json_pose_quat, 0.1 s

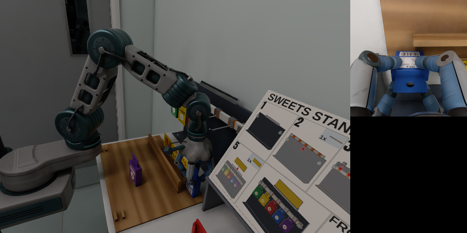R 551 -189 925, 7 0 -100, 73 68 5, 39, tips 0 -29 157, 28 0 157, 0 29 157, -29 0 158. Base. Camera 223 -620 1400, 43 79 -43, 89 -45 7
{"arm": {"position": [0.551, -0.189, 0.925], "rotation": [0.033, 0.400, 0.916, 0.013], "gripper": 0.039, "thumb": [0.000, -0.029, 0.157], "index": [0.028, 0.000, 0.157], "middle": [0.000, 0.029, 0.157], "ring": [-0.029, 0.000, 0.158]}, "base": [0.000, 0.000, 0.000]}

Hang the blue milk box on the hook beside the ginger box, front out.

{"arm": {"gripper": 0.021, "thumb": [0.000, -0.022, 0.154], "index": [0.017, 0.000, 0.152], "middle": [0.000, 0.019, 0.153], "ring": [-0.017, 0.000, 0.153]}}
